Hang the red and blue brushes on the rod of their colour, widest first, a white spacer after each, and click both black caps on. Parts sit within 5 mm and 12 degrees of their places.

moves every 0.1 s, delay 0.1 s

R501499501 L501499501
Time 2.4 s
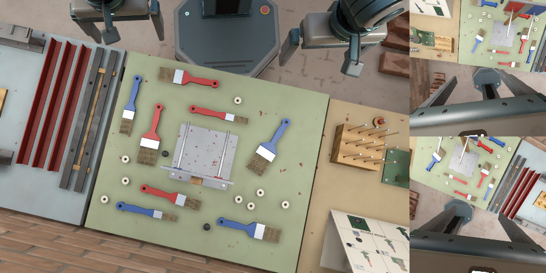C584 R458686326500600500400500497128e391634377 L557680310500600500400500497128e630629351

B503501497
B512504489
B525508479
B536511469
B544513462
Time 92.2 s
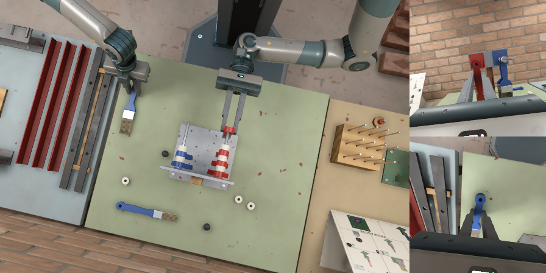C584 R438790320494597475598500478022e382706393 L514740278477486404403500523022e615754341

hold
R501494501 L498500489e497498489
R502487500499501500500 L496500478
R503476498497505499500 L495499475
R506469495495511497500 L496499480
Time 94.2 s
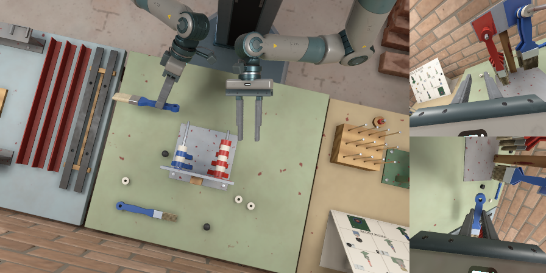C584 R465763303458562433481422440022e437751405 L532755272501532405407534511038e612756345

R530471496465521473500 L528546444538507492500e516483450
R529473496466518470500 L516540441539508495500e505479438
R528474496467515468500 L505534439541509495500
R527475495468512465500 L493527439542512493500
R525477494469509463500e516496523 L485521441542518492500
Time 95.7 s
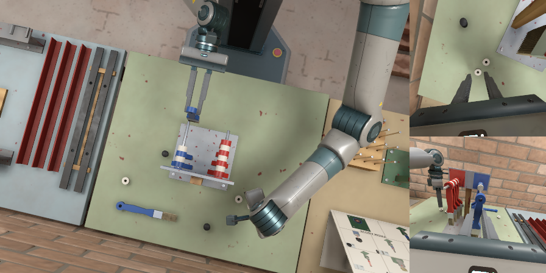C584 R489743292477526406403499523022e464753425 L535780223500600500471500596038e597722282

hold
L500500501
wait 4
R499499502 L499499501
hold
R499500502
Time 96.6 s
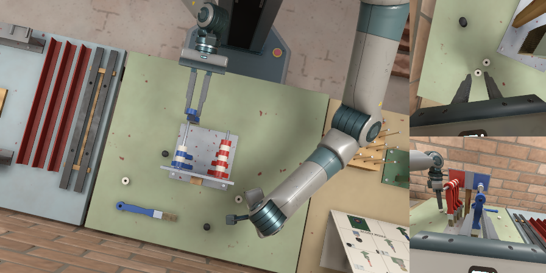C584 R489743291478526406403500523022e464753424 L535781223500600500471500596038e596722282

hold
hold
hold
R499498497 L500507501
R499498493 L500514501
R498498490 L501521502
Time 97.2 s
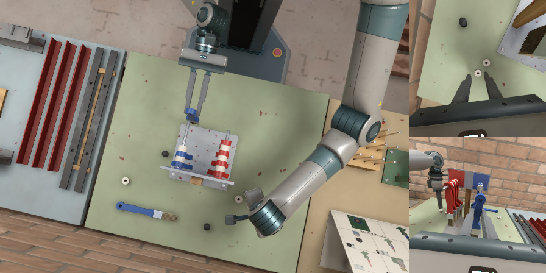C584 R489743291478526406403500523022e463753424 L535782223500600500471500596038e596722282

R498499489 L500521501
R497499489 L501518501
R498498490 L500514501
R498498493 L500509501
R498499495 L500505501500500500462
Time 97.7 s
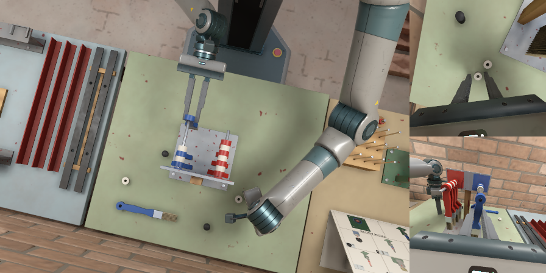C584 R488743287478526406403500523022e463755419 L535789223500600500471500596038e595724283

R499499497
hold
hold
hold
hold
R497499489e495504484 L500494502
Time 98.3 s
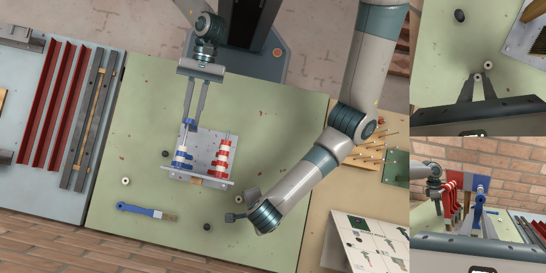C584 R488743285478526406403500523022e463755417 L535791223500600500471500596023e595724284

R494500477e493506472 L500486502500499501500
R491500467e492507462 L498474501499496502500
R491500463 L496463501498492505500
R493499469 L492452502495484510500
R495499478 L488445504493475515500
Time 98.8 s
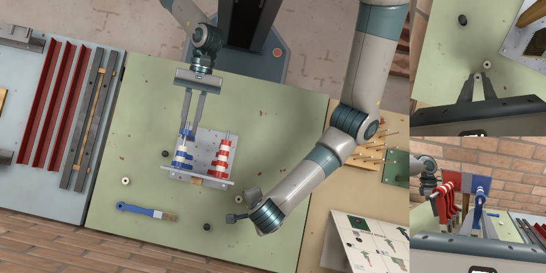C584 R486743277477526406403500523022e461757407 L534786223499600499468500595023e597724283

R497498488 L486441506490468520500
R498499495500500500510 L487439509487464522500
L491439512483464522500
R500499501 L494438516478466519500
R502499507 L497438521471471515500
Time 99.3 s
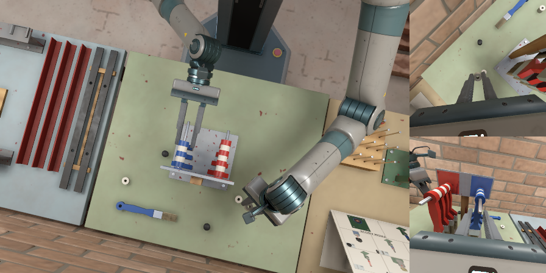C584 R484743269478526406403500523032e461758401 L529762226477595478432500573023e604731291

R504499516 L499437527465477510500
R507499531e503496527 L500437534462485504500
R509500544e503493541 L498436540461493499500
R502503551500502496500e503490551 L492439546461501495500
R491507549501505491504e502487552 L484443551462507491500
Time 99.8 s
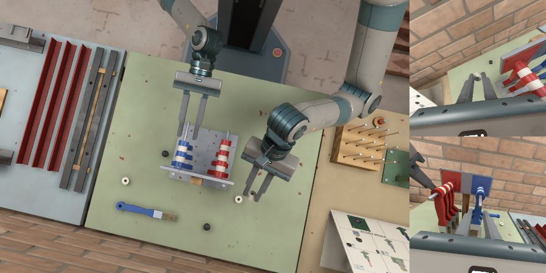C584 R486743277478526406403500523032e462757409 L529737236478570432413517546023e607741304

R468515529502510482500e495490534 L475449554464510488500
R447523505503515474500e488495509 L467456557466510486500e479510513
R437529479505517469500e483503479 L462466559468509484500e469520528
R439531461507516466500e482509456 L460475562469508483500e467524538
R447531449509515464500e482511436 L460486566471507482500e471528552
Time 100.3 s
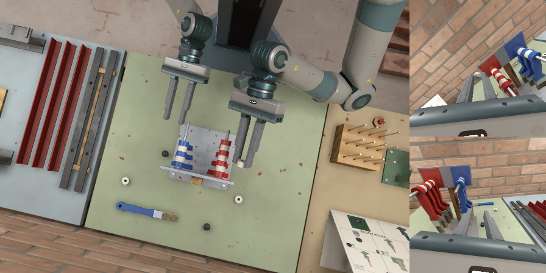C584 R473750286473535411410523537036e459754420 L519717258477533408424552538023e602745310

R454529443511514464500e483509423 L461495568472506481500e476523550
R460528438515514464500e485505411 L460508567475505478500e479518543
R464526437518513464500e488500403 L460519562478503475500e479512532
R467524436521514464500e491492395 L461529550483502474500e478508524
R470522437524515465500e494483390 L463535537487500474500e476505519
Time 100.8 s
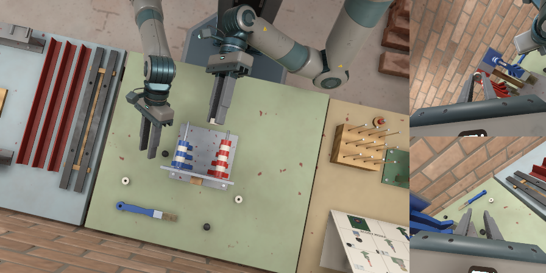C584 R454762265478559422437552557036e452757389 L504716281475506403443580520023e591754328

R474519439527517466500 L468535521492499477500e478503513
R478516443530519468500 L475530509496499481500e481501507
R483512449530520473500 L484520500498499488500
R488509455529521478500 L492510494
R493507462527521483500 L497503494500500498500
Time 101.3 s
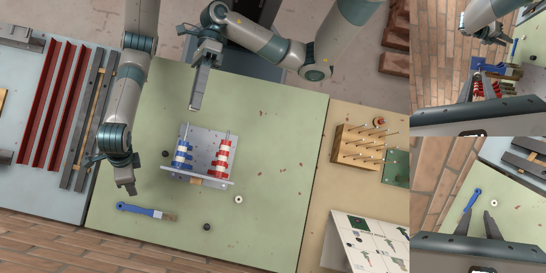C584 R441772238501590456484543589036e451746344 L490730293477499403473596506023e583755334

R495506468526521487500 L499500496
R498507474524520491500
R499509481520517494500
R500512487516513496500
R500514494
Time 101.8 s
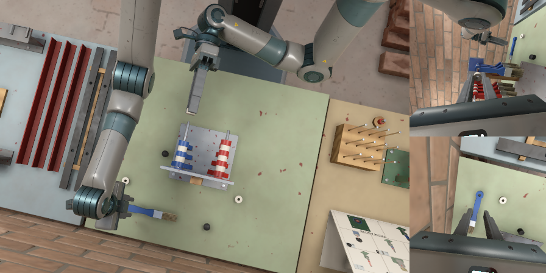C584 R438776224512599489517509598036e451723312 L489731291477500403475597506023e582755333

R500514498
R501510501501502500500
hold
hold
hold
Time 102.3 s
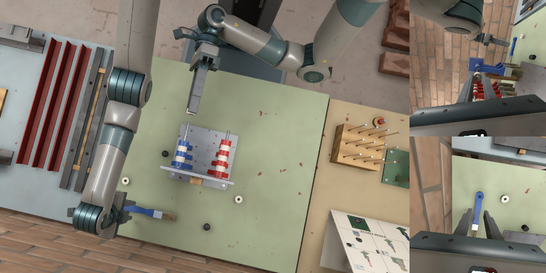C584 R438781222514599497524500597036e451716307 L489731291477500403475597506023e582755333

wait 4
R501498501
hold
hold
R501506501 L501499497
R502514501500499500500 L500499493
R502520501 L499499490
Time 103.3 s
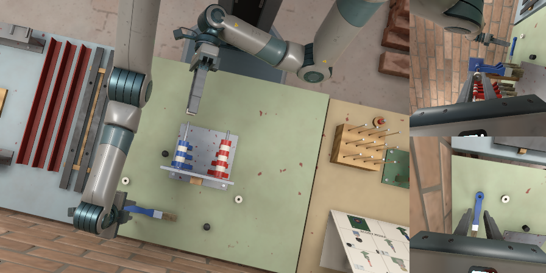C584 R438782222514599497524500597036e451716307 L489731290477500403475597506023e582755333

R501521501 L498500489
R501518501 L498500489
R501513501 L499499490
R501508501 L499499492
R501504501500500501464 L499499494
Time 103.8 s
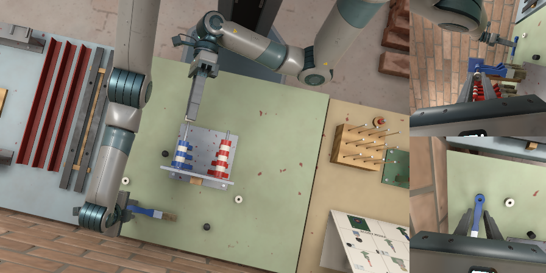C584 R438790222514599497523500597036e451715306 L488731285477500403475597506023e582754330

L500499497
hold
hold
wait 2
L496500482e498494485
L492500466e497491476
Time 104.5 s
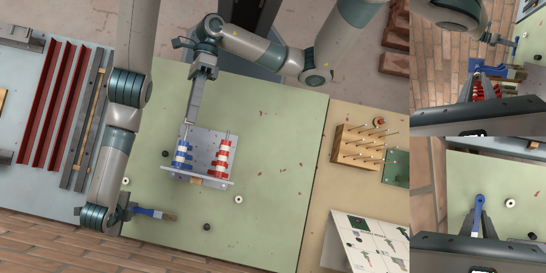C584 R438791222513599497523500597022e451715306 L487731284477500403475597506023e582754329

L492499462e497490475
L495499472e498493482
L497499485
L499499494500500500511
L500499498
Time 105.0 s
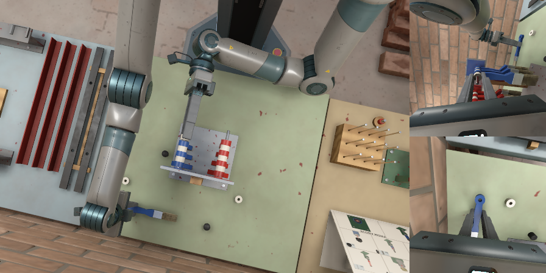C584 R438791222513599497523500597022e451715306 L485731273477500403475597506023e581751322

hold
L501499500
R501499502 L501499502
R501495502 L503499508
R500489502499500500500 L505499517
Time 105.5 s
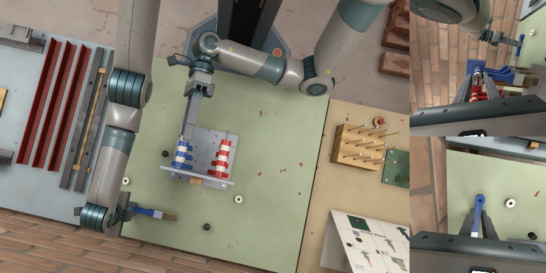C584 R438791222513599497523500597022e451715306 L484731272477500403475597505034e581751322

R500479502498499500500 L509499533
R498471504497498502500 L511499546501502500500e506508522
R495468509493496505500 L505500546503511498500e518505510
R492468515490494508500 L497501538505522496504e532498491
R490470521486491512500 L491503527507531492500e544490470
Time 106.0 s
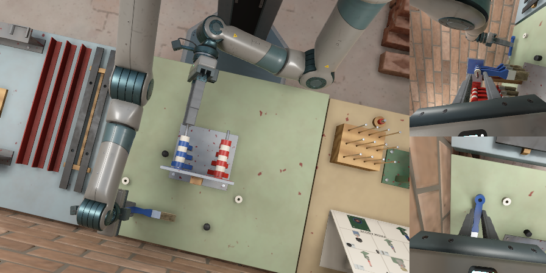C584 R438783222511599494521504598022e452720309 L487731285473501404476597508034e583753328

R489470526484489515500 L489505520510536489500e548480454
R490470531483488518500 L490506516512537485500e545470442
R492469537483487521500e489541560 L493506513514535481500e535462435
R494469542484486523500 L497507512516532478500e524456431
R497469546485486526500 L504509510517528474500e512450430
